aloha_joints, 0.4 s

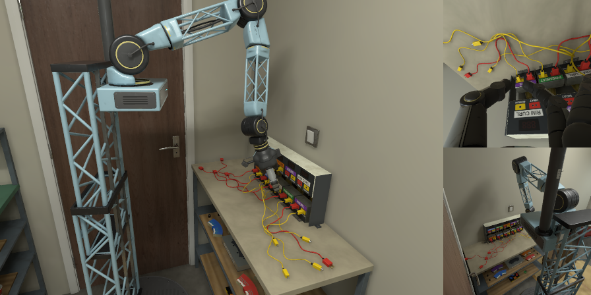R joints -14 65 -20 122 -26 -30 -49, 635 -55 193, 37 -5 -93, 13 99 0, 21, tips 0 -23 176, 30 125 157, 0 21 178, -30 125 157. Torso joints 954. Base. Camera 285 -1076 737, 11 94 -34, 99 -11 2
[-0.251, 1.133, -0.355, 2.127, -0.447, -0.520, -0.848, 0.14, 0.000, -0.023, 0.176, 0.030, 0.125, 0.157, 0.000, 0.021, 0.178, -0.030, 0.125, 0.157, 0.954, 0.000, 0.000, 0.000]

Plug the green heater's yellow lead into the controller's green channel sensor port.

[-0.111, 1.195, -0.365, 2.067, -0.338, -0.459, -0.714, 0.14, 0.000, -0.023, 0.176, 0.030, 0.125, 0.157, 0.000, 0.021, 0.178, -0.030, 0.125, 0.157, 0.954, 0.000, 0.000, 0.000]
